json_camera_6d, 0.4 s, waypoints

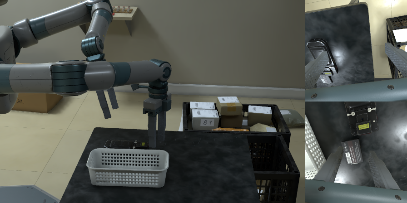R 15 139 1636, -2 95 32, 46 -28 84, 57. L -161 35 1797, 26 94 21, 13 -25 96, 128. Camera 840, 1 -92 -40
{"right": {"position": [0.015, 0.139, 1.636], "rotation": [-0.887, -0.164, 0.432, 0.461, -0.279, 0.842], "gripper": 0.057}, "left": {"position": [-0.161, 0.035, 1.797], "rotation": [-0.957, 0.224, 0.183, 0.126, -0.248, 0.961], "gripper": 0.128}}

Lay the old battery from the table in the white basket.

{"right": {"position": [0.027, 0.147, 1.620], "rotation": [-0.992, -0.054, 0.110, 0.122, -0.394, 0.911], "gripper": 0.057}, "left": {"position": [-0.167, 0.022, 1.818], "rotation": [-0.961, 0.216, 0.172, 0.123, -0.225, 0.967], "gripper": 0.128}}
